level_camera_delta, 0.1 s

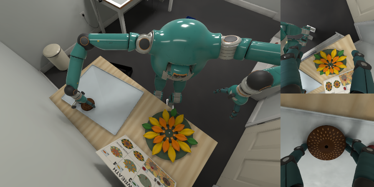R -453 912 352, -1 100 0, -93 -1 36, 99, tips 0 -61 145, 12 55 146, -12 56 146. L 409 652 240, 1 100 0, 24 0 -97, 126, tips 0 75 145, 12 -74 147, -12 -74 147. Base. Camera 1711, -4 90 43, 100 5 0

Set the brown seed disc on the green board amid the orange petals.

R500501500500500500483t500511501i500490501m500490501 L500500500 B500500500
